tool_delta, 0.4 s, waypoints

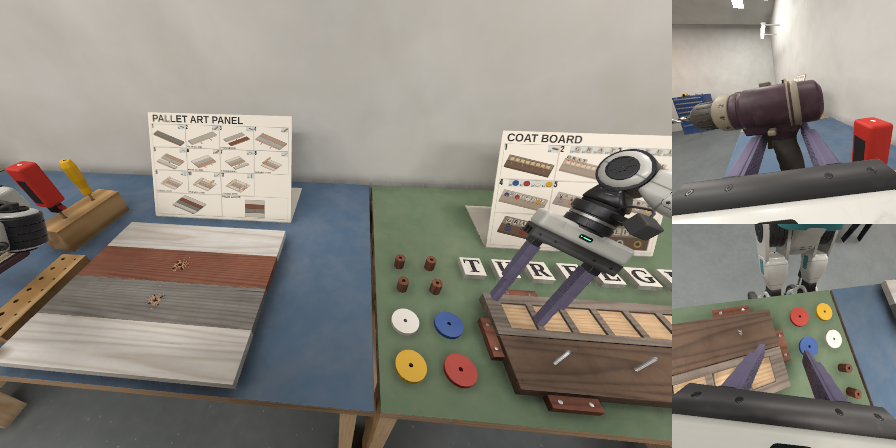R 333 424 277, -40 87 -29, -85 -23 48, 70. L -758 295 402, -95 4 30, 29 -6 95, 59. Base. Head 0 40. Camera 517, 0 64 76, 100 0 0

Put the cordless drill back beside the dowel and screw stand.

R500499500500500499501 L486490526503503505490 B500500500 E500500
